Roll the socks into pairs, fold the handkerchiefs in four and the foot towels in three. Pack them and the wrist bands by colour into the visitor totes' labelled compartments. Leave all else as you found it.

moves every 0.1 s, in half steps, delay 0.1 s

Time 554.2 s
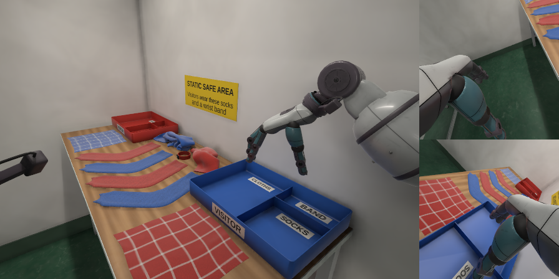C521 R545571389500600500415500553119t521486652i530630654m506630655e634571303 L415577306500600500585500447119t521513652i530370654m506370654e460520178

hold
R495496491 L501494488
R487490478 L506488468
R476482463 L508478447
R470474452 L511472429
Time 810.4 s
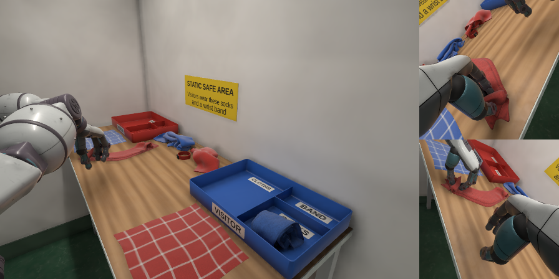C521 R393597442500600500521500598042t521526653i530589655m506589655e412555304 L359614497500600500400500494016t521461654i529426655m505425654e220562489

Lt500494500i500506500m500505501
Lt500494499i500507499m500505500
Lt500494500i500507500m500505500
Lt500494500i500507500m500505500
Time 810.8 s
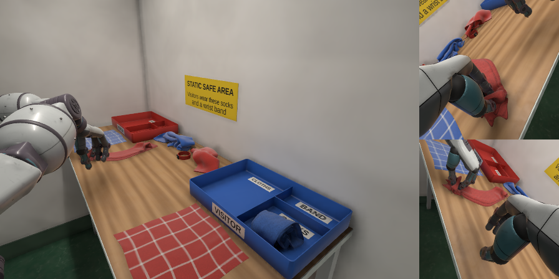C521 R393597442500600500521500598042t521526653i530589655m506589655e412555304 L359614496500600500400500494005t521457654i529432655m505432654e220562489

Lt500498499i500501499m500505500
L498508502m500506500
Lt501487496i500509497m501503498
Lt503475492i499517494m501505496
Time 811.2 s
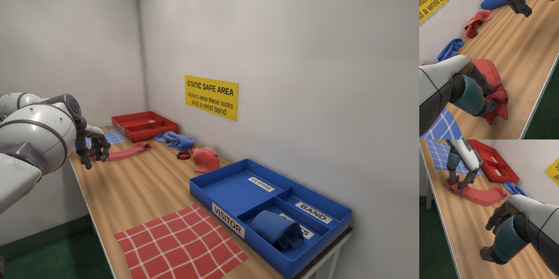C521 R393597442500600500521500598042t521526653i530589655m506589655e412555304 L359614497500600500400500494002t521457654i530433655m505436655e220562489

Lt504465487i499524491m501508495
L500506500t504464485i499525489m501510495
hold
L500508500
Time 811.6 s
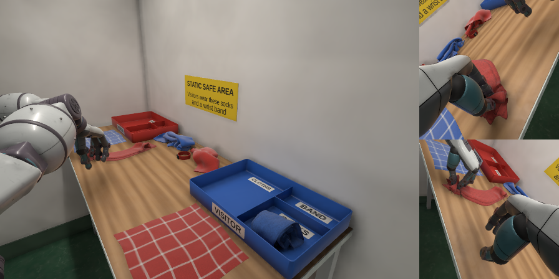C521 R393597442500600500521500598042t521526653i530589655m506589655e412555304 L359614497500600500400500494000t521456654i529435655m506436654e220562489

hold
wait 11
L504498500500500504500
L510496501501500508500
L518490502501500512500
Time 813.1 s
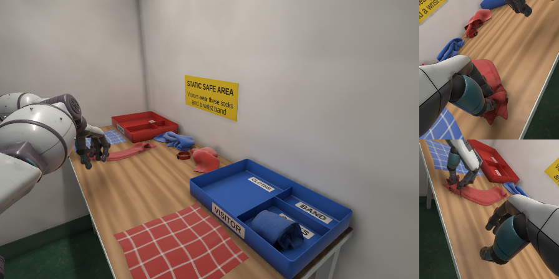C521 R393597442500600500521500598042t521526653i530589655m506589655e412555304 L360614497498600500400498494000t521456654i529436655m506436654e222562490

L522484501498500514500
L524478501498502516500
L522478501500502516500
L522480503500500516500
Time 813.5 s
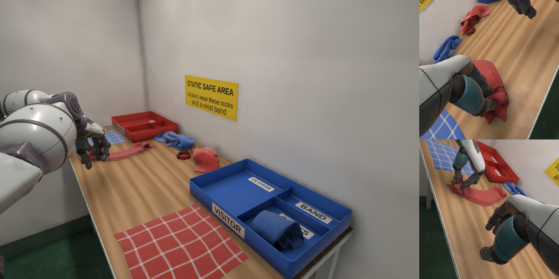C521 R393597442501600500521500598042t521526653i530589655m506589655e412555304 L364611497488599499401488495000t521456654i529436655m506436654e233563494

L520486502500500518500
L518492500498500518500
L516496500498500516500
L516498500500500516500
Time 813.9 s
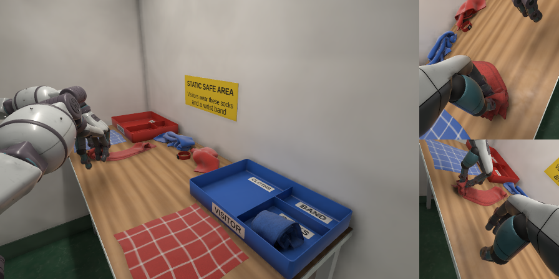C521 R393597442501600500521500598042t521526653i530589655m506589655e412555304 L367608497476597499403476495000t521456654i529436655m506436654e244564497

L516498502500500516500
L518498500500500518500
L516498502498500518500
L516498500498500516500
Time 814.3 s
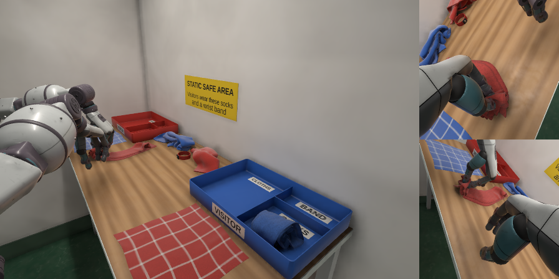C521 R393597442501600500521500598042t521526653i530589655m506589655e412555304 L370607497465594499407465495000t521456654i529436655m506436654e254565499

L516500502500500516500
L516500500500500516500
L516502500500500518500
L514506502500500518500
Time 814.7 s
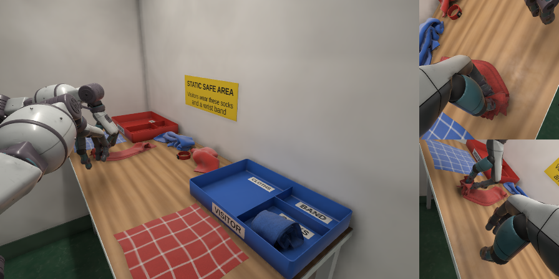C521 R393597442501600500521500598042t521526653i530589655m506589655e412555304 L373607497454589498411454495000t521456654i529436655m506436654e265565500

L514508500498500516500
L514508500498500516500
L514510502500500516500
L514508502500500514500
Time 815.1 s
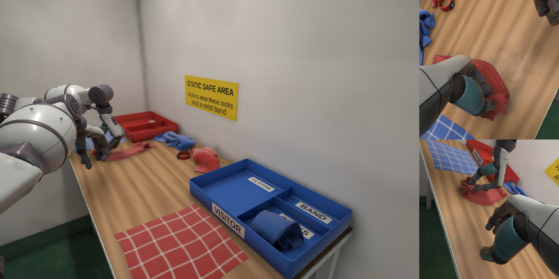C521 R393597442501600500521500598042t521526653i530589655m506589655e412555304 L375608497444582497418443496000t521456654i529436655m506436654e274564500

L510508499500502514500
L508504499501502510500
L506504501499500508500
hold
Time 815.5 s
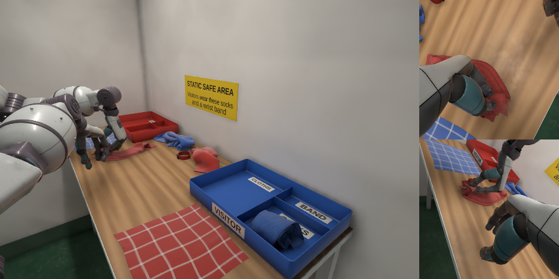C521 R393597442500600500521500598042t521526653i530589655m506589655e412555304 L377609497437577497423436496000t521456654i529436655m506436654e280564500

hold
hold
hold
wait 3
L500502500
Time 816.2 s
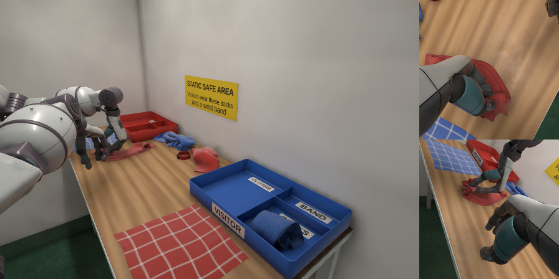C521 R393597442500600500521500598042t521526653i530589655m506589655e412555304 L377609498436576497424435496000t521456654i529436655m506436654e281564499

hold
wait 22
L506500501
L512500499
L520502500502500502500
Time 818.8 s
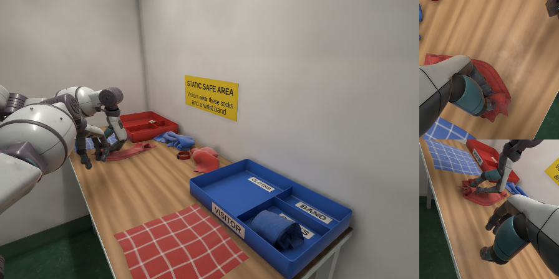C521 R393597442500600500521500598042t521526653i530589655m506589655e412555304 L378610498436576497424435496000t521456654i529436655m506436654e282564499

L524504501
L526502501500500504500
L524502501
L520502500
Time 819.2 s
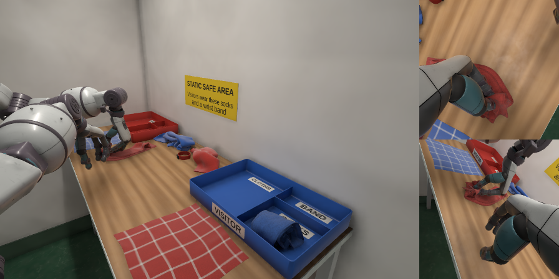C521 R393597442500600500521500598042t521526653i530589655m506589655e412555304 L382610498434575497425434496000t521456654i529436655m506436654e288563498

L514502500
L506500501
hold
hold
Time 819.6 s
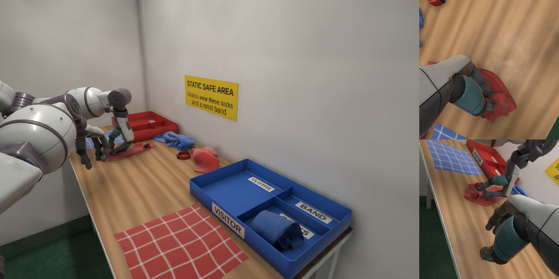C521 R393597442500600500521500598042t521526653i530589655m506589655e412555304 L385610498434575497425434496000t521456654i529436655m506436654e290563498

hold
hold
L502498500t504468487i499520491m500507496
L502496500t502484494i500505496m500497498
L504496500t501504498i498487500m500486500
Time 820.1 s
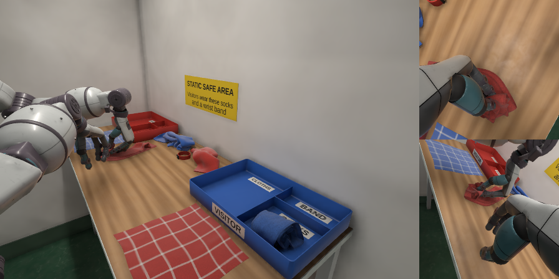C521 R393597442500600500521500598042t521526653i530589655m506589655e412555304 L385610498434575497425434496000t521454653i535437655m506434654e290563498

L502496500500500498500t501512500i496482500m500486500
L502496500t501515501i498483500m500486501
L502496500500500498500t500510501i499491500m500493501
L504496500500500498500t500503500i499498500m500498500
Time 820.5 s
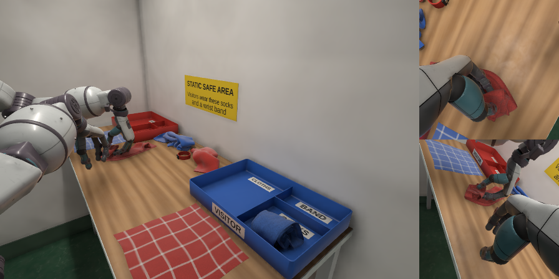C521 R393597442500600500521500598042t521526653i530589655m506589655e412555304 L386609498435576497425435496029t521467653i530417655m506418654e290563498

L502496500500500498500i500501500
Lt500499500
L500500500
hold
hold
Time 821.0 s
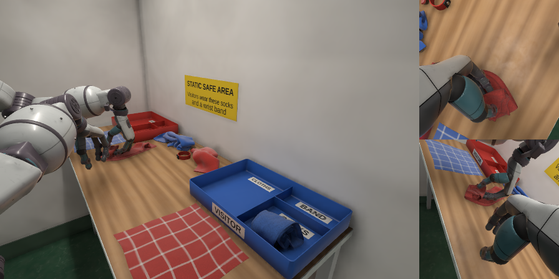C521 R393597442500600500521500598042t521526653i530589655m506589655e412555304 L386609498435576497424435496028t521466653i530418655m506418654e290563498

L506488501501500494500t500502500i500498500m500498500
L510476501500500486500t500506500i500495500m500494500
L512464501500500480500t500508500i500492500m500492500
L510462501501500478500
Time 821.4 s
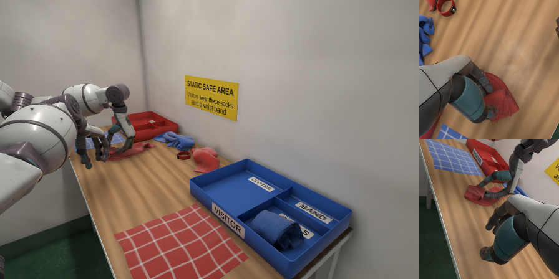C521 R393597442500600500521500598042t521526653i530589655m506589655e412555304 L388605498442581497419442496038t521471653i530413655m506413654e287563499

L508464501501500474500
L500474500501500472500
L488486501501500472500
L482490500501500472500
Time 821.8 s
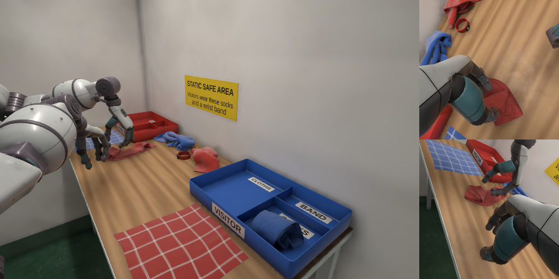C521 R393597442500600500521500598042t521526653i530589655m506589655e412555304 L389599498459591498409459495044t521474653i530410655m506410654e278564500

L478494499501500472500
L478496497501500472500
L478496499501498472500
L478496499499500472500
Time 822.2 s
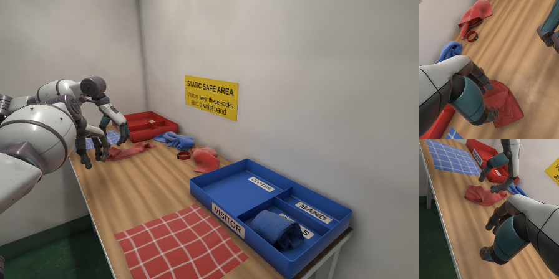C521 R393597442500600500521500598042t521526653i530589655m506589655e412555304 L386598498478598499403478495044t521474653i530410655m506410654e262566498

L478496499499500472500
L478498499501500472500
L478498497501500472500
L478498497501500472500
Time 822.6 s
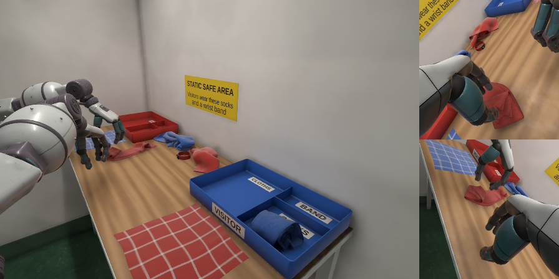C521 R393597442500600500521500598042t521526653i530589655m506589655e412555304 L382597498498600500400498495044t521474653i530410655m506410654e246567495

L478498499501500472500
L478500499501500472500
L480498500501500474500
L484500500501498478500
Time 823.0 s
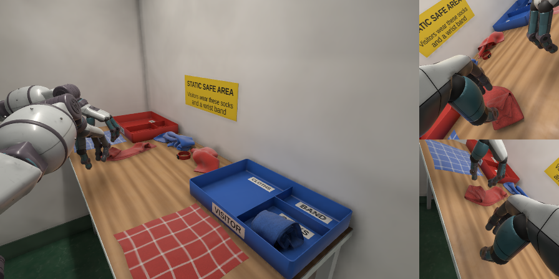C521 R393597442500600500521500598042t521526653i530589655m506589655e412555304 L378596498518598501402518495044t521474653i530410655m506410654e231567490

L488500499500500482500
L490502499500500486500
hold
hold
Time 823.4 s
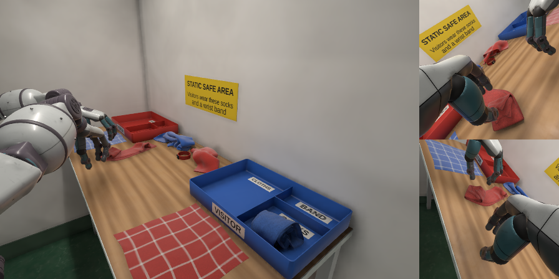C521 R393597442500600500521500598042t521526653i530589655m506589655e412555304 L377596498528596501404528495044t521474653i530410655m506410654e224566487

hold
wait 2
L498502500502500502500t500498500i500502500m500501500
L494506499501500506500t500494500i500506500m500505500
L492508499499500508500t500491500i500509500m500508500
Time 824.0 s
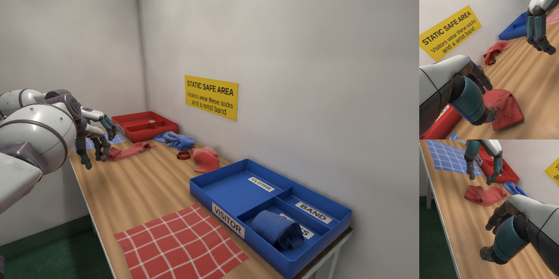C521 R393597442500600500521500598042t521526653i530589655m506589655e412555304 L377596498527596502404527495043t521473653i530411655m506410654e225566487

L492508499499500508500t500489500i500510500m500510500
L490508501499500510500t500489500i500510500m500510500
L490510501499500512500t500491500i500506500m500510500
L490510499499500512500t500497500i500506500m500505500
